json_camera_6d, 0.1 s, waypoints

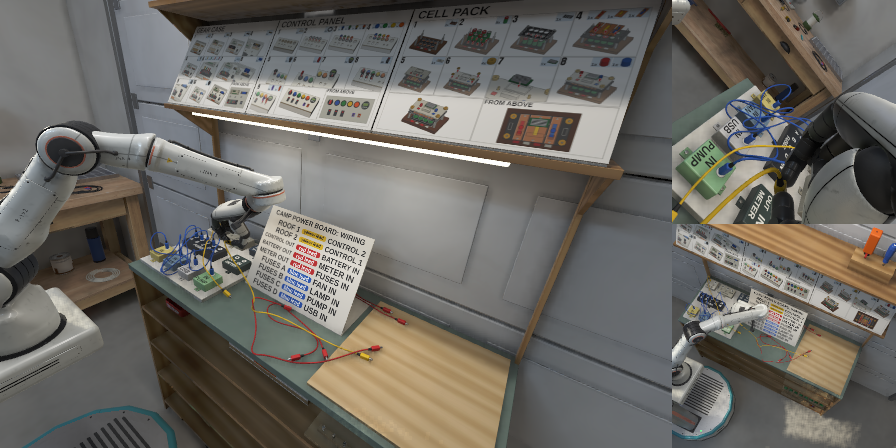R -345 65 994, -14 76 63, -88 -39 28, 0, tips 23 50 155, 26 78 157, 9 64 89, -14 61 79, -31 60 72. Base. Camera 662, 6 -91 -40
{"arm": {"position": [-0.345, 0.065, 0.994], "rotation": [-0.462, 0.512, -0.724, -0.876, -0.392, 0.281], "gripper": 0.000, "thumb": [0.023, 0.050, 0.155], "index": [0.026, 0.078, 0.157], "middle": [0.009, 0.064, 0.089], "ring": [-0.014, 0.061, 0.079], "little": [-0.031, 0.060, 0.072]}, "base": [0.000, 0.000, 0.000]}

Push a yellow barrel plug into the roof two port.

{"arm": {"position": [-0.345, 0.065, 0.994], "rotation": [-0.464, 0.517, -0.719, -0.874, -0.400, 0.276], "gripper": 0.000, "thumb": [0.025, 0.057, 0.152], "index": [0.027, 0.072, 0.154], "middle": [0.009, 0.064, 0.089], "ring": [-0.014, 0.061, 0.079], "little": [-0.030, 0.059, 0.072]}, "base": [0.001, 0.024, 0.000]}
